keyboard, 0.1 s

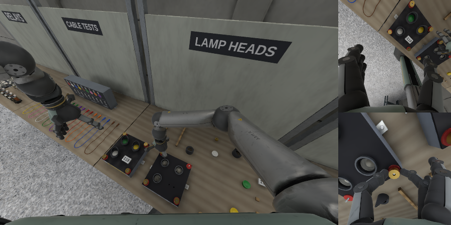R -49 718 322, 0 100 0, -55 0 84, 25, tips 0 -23 145, 23 78 145, 0 20 147, -23 77 145. L -382 411 285, 0 100 -1, 98 0 18, 126, tips 0 76 145, 23 -74 147, 0 -74 147, -23 -74 147. Base. Camera 801, 0 73 69, 100 0 0

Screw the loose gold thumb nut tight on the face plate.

R> q12 z7
